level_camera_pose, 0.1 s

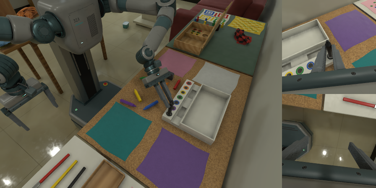R -427 571 372, 0 100 0, -55 0 -83, 128. L 140 601 459, 46 64 -61, -80 0 -60, 18. Base. Camera 711, 0 76 66, 100 0 0
R393643343500600500445500417128 L535650365546564439420500440018 B500500500

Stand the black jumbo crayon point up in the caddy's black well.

L535653365546564439420500440010
